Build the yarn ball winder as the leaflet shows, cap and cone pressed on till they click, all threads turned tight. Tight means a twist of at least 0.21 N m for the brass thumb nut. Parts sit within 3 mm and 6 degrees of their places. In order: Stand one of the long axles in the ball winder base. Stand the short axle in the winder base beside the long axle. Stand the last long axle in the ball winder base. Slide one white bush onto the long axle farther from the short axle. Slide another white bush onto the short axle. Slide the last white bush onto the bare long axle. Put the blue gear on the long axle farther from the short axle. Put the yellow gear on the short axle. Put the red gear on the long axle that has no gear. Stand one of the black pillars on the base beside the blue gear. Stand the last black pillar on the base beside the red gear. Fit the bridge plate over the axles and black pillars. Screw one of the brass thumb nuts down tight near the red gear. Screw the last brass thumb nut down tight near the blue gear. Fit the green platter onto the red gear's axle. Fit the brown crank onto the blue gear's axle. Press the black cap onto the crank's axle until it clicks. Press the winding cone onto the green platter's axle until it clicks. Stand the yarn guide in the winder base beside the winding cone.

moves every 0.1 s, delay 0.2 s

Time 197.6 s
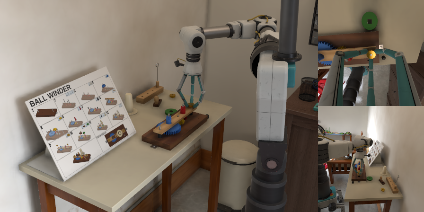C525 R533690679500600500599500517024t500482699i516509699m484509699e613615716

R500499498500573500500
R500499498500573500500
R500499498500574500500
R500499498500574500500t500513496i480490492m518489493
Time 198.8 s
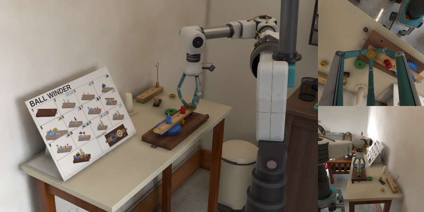C525 R533690679500600500431500428026t500480699i517509699m483510699e613615716

Rt500498500i501502500m498501500
Rt500497500i502502500m497501500
R501498499m497501500
Ri502501500m498501500
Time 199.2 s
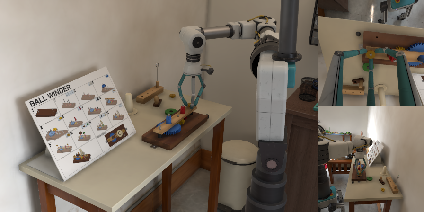C525 R533690679500600500415500447032t500477699i519511700m481511699e613615716

Ri502501500m499501500
hold
R500499498500488500500t500499500
R500499498500466500500
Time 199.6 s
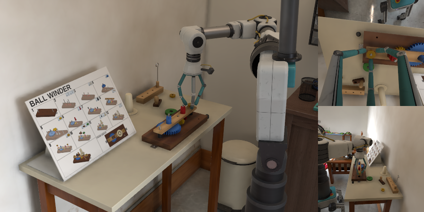C525 R533690679500600500415500447036t500476699i521513700m479512699e613615716

R500499498500445500500
R500499499500433500500
R500499499500429500500
R500498499500427500500
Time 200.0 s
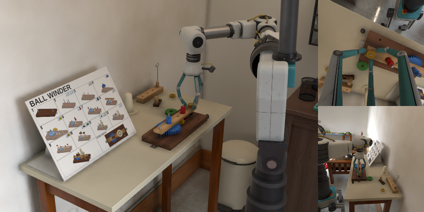C525 R533690679500600500451500413037t500475699i522513700m479512699e614615716

R500498498500427500500
R500498498500427500500
R500499498500427500500
R500499499500427500500
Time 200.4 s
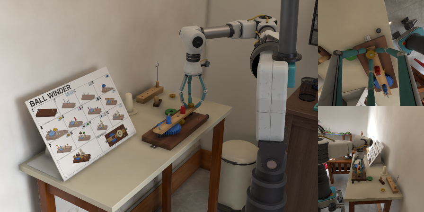C525 R533690679500600500531500405037t500475699i522513700m479512699e613615716

R500499499500427500500
R500499499500427500500
R500499498500427501500
R500499498500427501500
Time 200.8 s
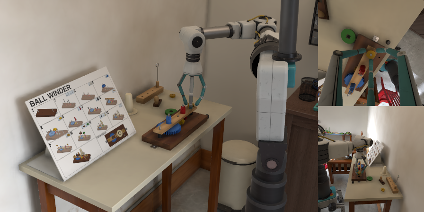C525 R533690679500600499591499458037t500475699i522513700m479512699e613615716

R501498498500427501500
R500498498500427500500
R500499499501427500500
R500499499500427500500
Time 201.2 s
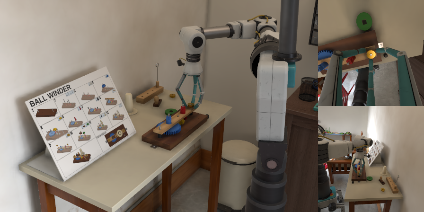C525 R533690679500600500592500539037t500475699i522513700m479512699e614615716

R500499499500427500500
R501498498500428500500
R500499498500428500500
R500499498500427500500
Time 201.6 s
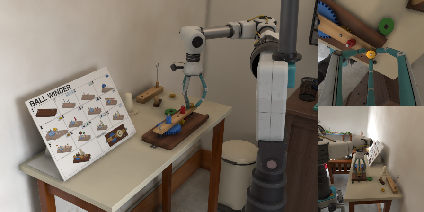C525 R533690679500600500534500594037t500475699i522513700m479512699e613615716

R500499498500427500500
R500499499500427500500
R500498499500427500500t500504500i495497500m504498500
R500498499500427500500
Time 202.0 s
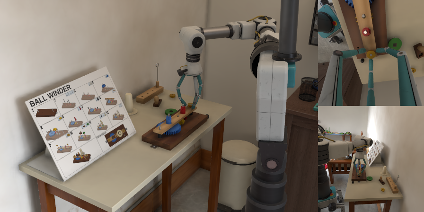C525 R533690679500600500453500588037t500475699i522513700m479512699e613616716

R500499498500440500500t500504500i495497500m504498500
R501499498500462500500t500504500i495497500m504498500
R501499498500482500500t500499500i500499500m504498500
Rt500503499i495496498m505497498
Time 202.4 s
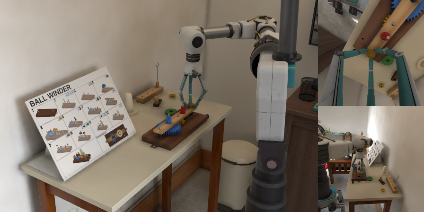C525 R533690679500600500407500537027t500479699i517511700m482510700e613615716

Rt500511496i485490493m515492494
Rt500514496i480488492m519490493
R500499498500504500500m518490493
R500498498500524500500
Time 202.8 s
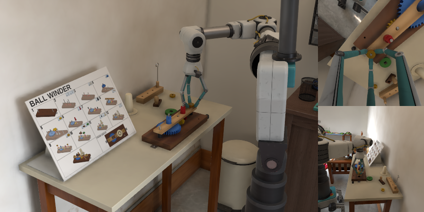C525 R533690679500600500405500532024t500481698i516510699m484509699e613615716

R500498498500547500500
R500498498500564500500
R500498498500571500500
R500498498500573500500
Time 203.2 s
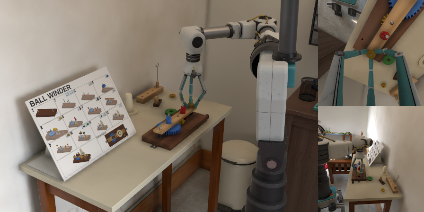C525 R533690679500600500426500567024t500482698i516510699m484509699e613615716

R500499498500574500500
R500499498500575500500
R500498498500575500500
R500498498500575500500
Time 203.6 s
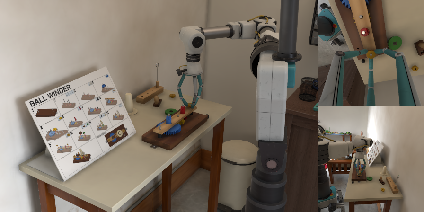C525 R533690679500600500500500600024t500482698i516510699m484509699e613615716

R500498498500574500500
R500498498501574500500
R500498498501574500500
R500499498500575500500
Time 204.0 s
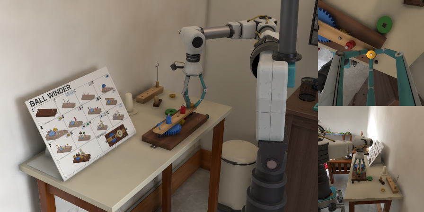C525 R533690679500600500575500566024t500482698i516510699m484509699e613615716

R500498499500575500500t500509497i485493495m513492495
R500498499500575500500t500503499i495497498m504497498
R500498499500571500500t500499500i501500500m499500500
R500499498500551500500t500499500i501501500m499501500
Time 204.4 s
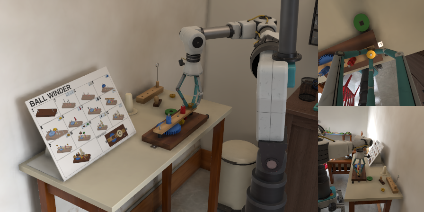C525 R533690679500600500599500488025t500481698i516510699m484509699e613615716

R500499498500528500500t500498500i501501500m499500500
R500499498t500498500i501502500m498500500
Rt500498500i502501500m498501500
Ri503502500m497502500
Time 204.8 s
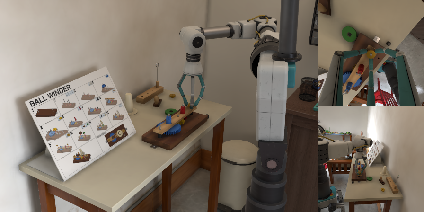C525 R533690679500600500584500446030t500478699i518511700m482510699e613615716

Rt500498501i502501500
Rt500503501i496497500m504498500
Ri496497500m504498500
Rt500505500i496497500m504498500
Rt500505500i499499500m504498500
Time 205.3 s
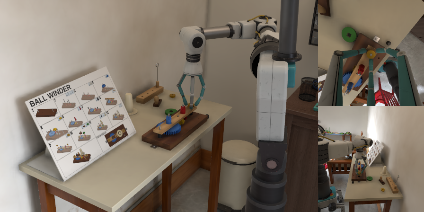C525 R533690679500600500584500446030t500479700i518511700m482511699e613615716

Rt500501500m500499500
Rt500513495i483490493m516490494
Rt500524490i470482486m529483486
Rt500525490i468481485m531483485
Ri470481486
hold
R501498498500505500500
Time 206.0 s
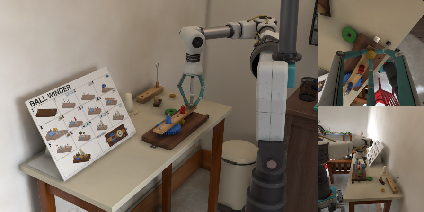C525 R533691679500600500584500446023t500483698i515510699m484509699e613615716

R501498498500515500500
R501498499500523500500
R501498499501528500500t500525490i467481484m532481484
R501498499501525500500t500529488i462480481m535478482
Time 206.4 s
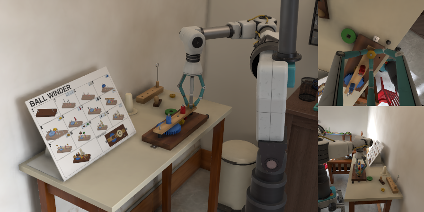C525 R533691679500600499577500436023t500483698i517508699m486510699e614615716

Rt500532487i458478478m538475479
R501498499500508500500t500533486i456477476m540474477
hold
Ri456478476
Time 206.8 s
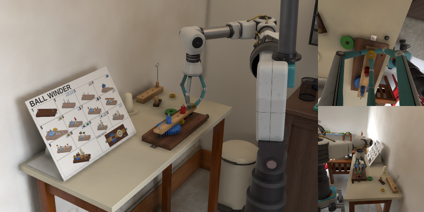C525 R533691679500600500561500421022t500483698i516508699m486510698e613615716

hold
R501498498500502500500
R502498498500510500500
R502498498500519500500m540473477
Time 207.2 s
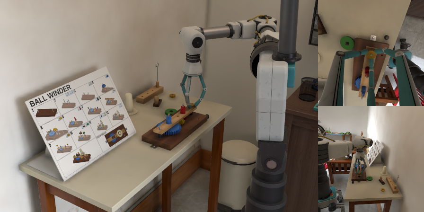C525 R533691679500600500560500420022t500483698i516509699m486510698e614615716

R502498498500526500500
R502498498500528500500
R502498498500521499500
Ri456479477m539473477
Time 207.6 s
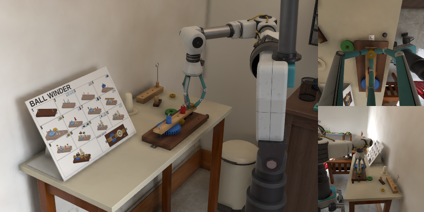C525 R533691679499600499539500408022t500483698i516509699m486510699e614614716

R501498498501505499500
hold
hold
hold
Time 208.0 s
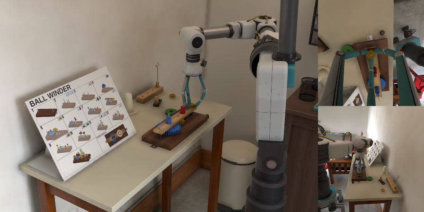C525 R533691679500600500530500404022t500483698i516509699m486510698e613616716

R502498498500510500500
R502498498500520500500
R502498498500528500500i455480477m539472477
R502498498500529500500
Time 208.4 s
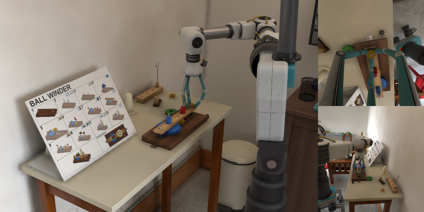C525 R533691679500600500521500402022t500483698i516509699m486510699e613615716

R502498498500521500500
R501498498500512500500
hold
hold
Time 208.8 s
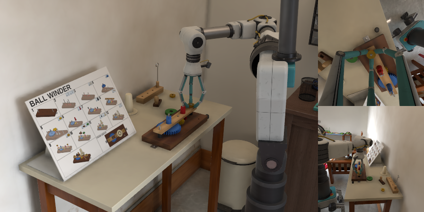C525 R533691679500600500496500400022t500483698i516509699m486510699e614615716

Ri454481476m538470476
hold
R502498497500506500500
R502498497500515500500
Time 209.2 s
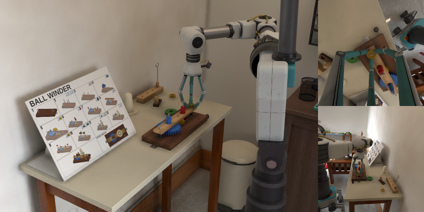C525 R533691679500600500495500400022t500483698i516509699m486510698e614615716

R502498497500518500500
R502498497500514500500
Ri453482476m538469476
hold
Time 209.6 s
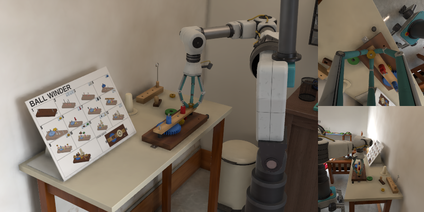C525 R533691679499600500480500402022t500483698i516508699m486510698e614614716

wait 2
R501497498t500517495i475491491m520483491
R500496498t500499500i500500501m500500501
R500489501i501500500m499500500
R498482505500498499500t500499500i501501500m499500500
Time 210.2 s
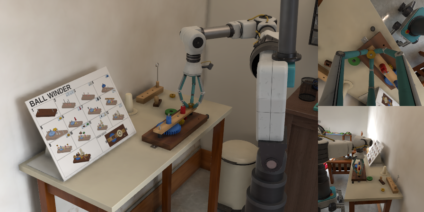C525 R533691679499600500478500402023t500482699i517508699m486511699e614614716

R495478517500487500500t500499499i501501499m499500499
R491481528500473500500t500497500i501501499m498501499
R488489537500460500500t500494500i505504500m494502500
R487496539500452500500t500494501m494502501
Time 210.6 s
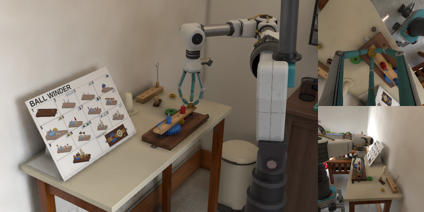C525 R532686682500600499485499401028t500480698i519509699m484512699e614612716

R488502539501447500500
R489505537501445500500t500498501m498500501
R490506535501445500500i501501500
R490506533501445500500m499500500
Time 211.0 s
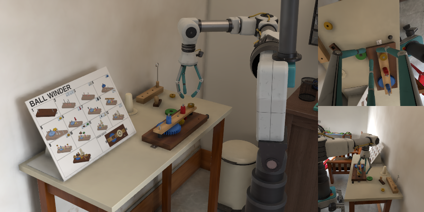C525 R528685695500600499538499408040t500474699i523513699m478514700e614613716

R490506532501445501500
R490506531500444501500
R491506531500444501500
R491507531500444500500
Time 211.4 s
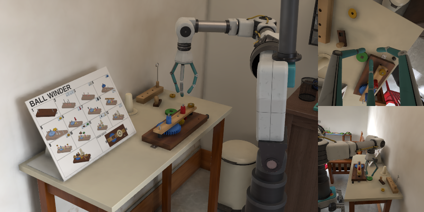C525 R524687707500600500585500447042t500473700i524513699m477514700e612617716

R490507532501444500500e492513500
R490507532501445500500
R490508534501445501500
R489509535500445501500
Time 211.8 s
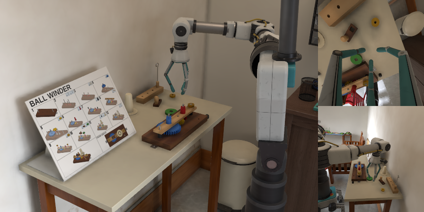C525 R521690718500600499600500508042t500473700i524513699m477514700e609621716

R489512537500447501500
R489514537501452500500
R491517531501462500500
R493518524501474500500
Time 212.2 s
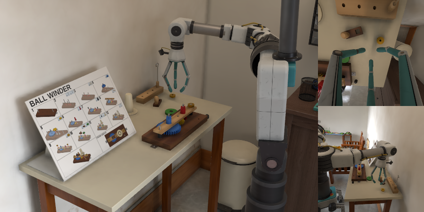C525 R517693730500600499577501564042t500473700i524513699m477514700e604627716

R496515514501485500500
R498511508
R500506502
hold
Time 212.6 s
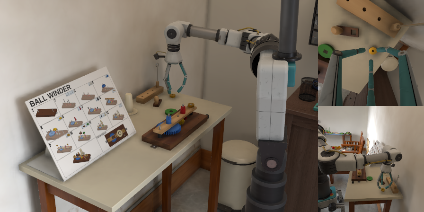C525 R515699738500600499555500584042t500473700i524513699m477514700e601631715

hold
hold
hold
hold
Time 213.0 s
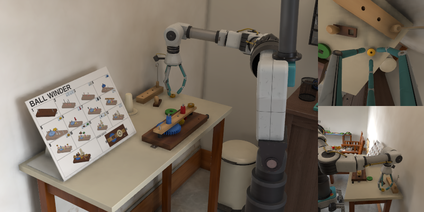C525 R514701739500600500554500584042t500473700i524513699m477514700e601631715

hold
R500502499
R500505499500500501500
R500509499
R500510499t500503500i498499500m503498500
R501509499t500505500i496498500m505497500
R501507498t500505500
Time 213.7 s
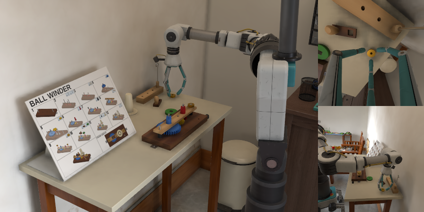C525 R514703739500600500554500584041t500473700i524513699m477514700e601632715

Rt500505500i496498500m505497500
Rt500505500i496498500m505497500
R500499499t500505500i496498500m505497500
Rt500501500i499499500m502498499
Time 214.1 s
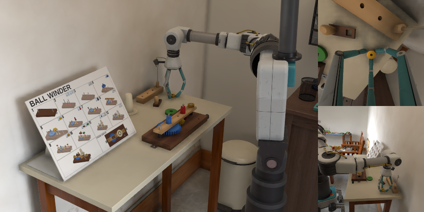C525 R514706738500600500554500584029t500480700i519511699m483510700e601632715

Rt500505498i493496498m507495497
Rt500509497i488493496m513493495
Rt500510497i487493496
Rt500509497
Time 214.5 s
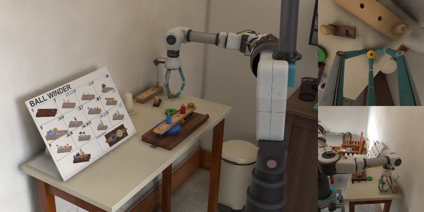C525 R514706739500600500554500584025t500482699i518510699m484509699e601632715

R500495495500499500500
R499489488500497500500m513494496
R498483476500492500500t500507498
R496480465500487500500
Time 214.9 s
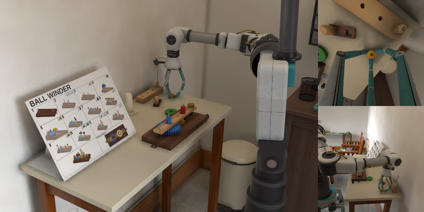C525 R514705737500600500553500585025t500483699i518510699m484509699e601632715

R494479453500479500500
R492479442500471500500
R491478432500463500500
R490477424500455500500
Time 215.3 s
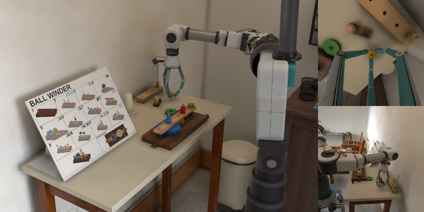C525 R512699724500600500535500594025t500483699i518510699m484509699e601631715

R489476420500448500500
R489476420499444500500
R489477421499442499500
R489477422499442499500i487494496m513494496e463506497
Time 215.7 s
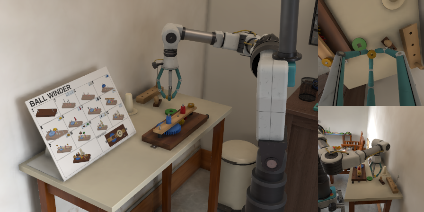C525 R508692699499600501480499598025t500483699i518510699m484509699e595634714

R489477422500442500500e458497497
R489476422500442500500e455486497
R490476420500443500500e451481495
R490476419499444500500e446475491
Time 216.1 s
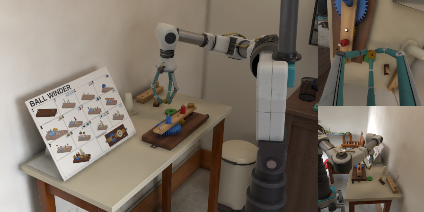C525 R505685674499600500423499564025t500483699i518511699m484509699e581635713

R490478419499448500500e443474487
R490480422499454499500e442472483
R491488429500463499500i487493495m514495495e447476482
R492499439500472500500
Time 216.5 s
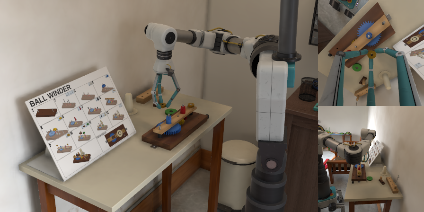C525 R501677647500600500400500509025t500483699i518511699m484509699e561627709

R494512453500481500500
R496521468
R499523482
R500519491
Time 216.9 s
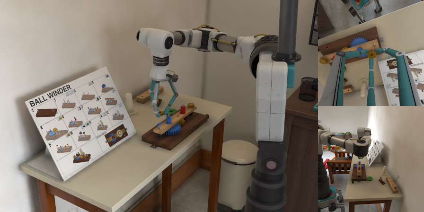C525 R498680630500600501402500482025t500483699i519510699m485510699e547625702

R501512496i486495496m513494496
hold
hold
hold
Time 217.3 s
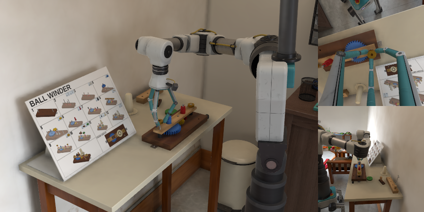C525 R498685628500600500402500481025t500483699i518511699m484510699e546627701

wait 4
R502500499
R503501499
R503503499
R502503499
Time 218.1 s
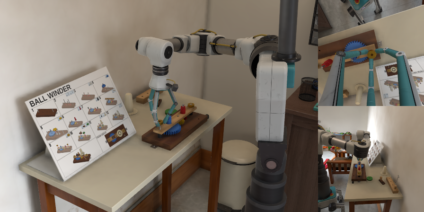C525 R499686628500600500402500482025t500483699i518511699m484510699e546628701

R501504498
R500504498
R501503498
hold
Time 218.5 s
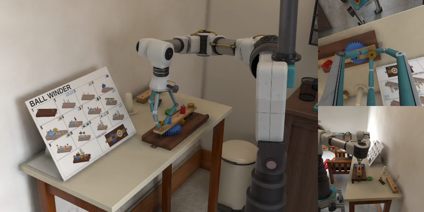C525 R499687628500600500402500481025t500483699i518511699m484510699e547628701

hold
Rt500506498i486493495m514495495
R500499499
hold
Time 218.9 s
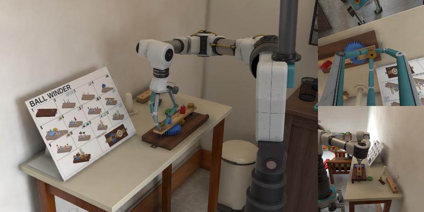C525 R499688628500600500402500481025t500483699i518511699m484510699e547629701

hold
R501501499
R501503499
R501505499
R500504499
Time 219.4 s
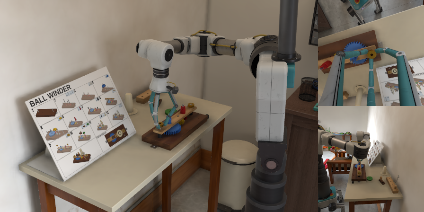C525 R499688628500600500402500481025t500483699i518510699m485510699e547629701

hold
R500500499
hold
Ri485495495m512495496
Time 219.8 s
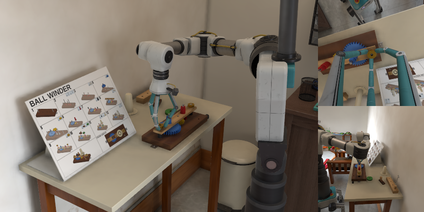C525 R499690628500600500402500481025t500483699i518511699m485510699e547629701

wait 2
R501499499500522500500t500512496i478490492m519492493
R501499498500545500500t500517494i472486488m526489490
R502499498500564500500t501518494i472485488m526488490
R501499497500570500500i471485488m525487490
R501499497500572500500
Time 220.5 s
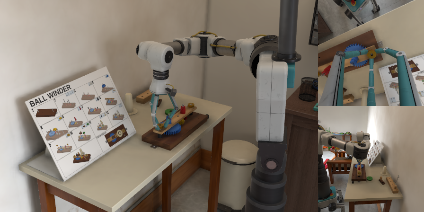C525 R499690628500600500401500510024t500483698i518511699m486510699e547630701

R501499497500573500500i472486489
R500499497500573500500
R500499497500573500500i471485488
R499499497500572500500
